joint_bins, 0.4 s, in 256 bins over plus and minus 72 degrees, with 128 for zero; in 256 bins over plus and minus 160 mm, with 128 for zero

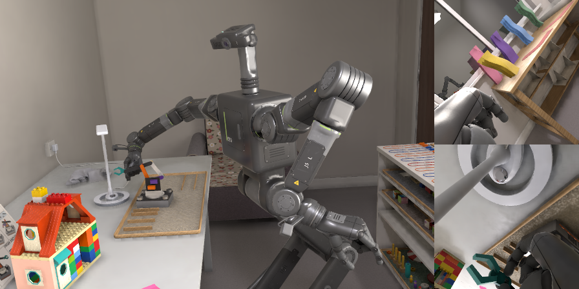R joints 44 84 -71 63 -20 77 -112, 391 -493 154, 41 91 8, -2 10 -100, 4, tips 18 32 107, 19 58 109, 6 45 63, -10 43 56, -22 42 51. L joints 8 119 -62 126 62 -89 158, 46 622 170, -37 25 -89, 52 -74 -42, 35, tips 15 -12 124, 15 -81 125, 7 -44 74, -10 -41 66, -22 -39 60. Torso joints 283. Base. Camera 665 1323 696, -35 -90 -24, -92 38 -7

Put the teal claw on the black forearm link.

129 129 129 130 124 127 130 0 128 128 128 128 128 128 128 128 128 128 128 128 128 128 128 128 128 128 128 128 128 128 94 128 128 128 128 128 128 128 128 128 128 128 128 128 128 128 128 128 128 128
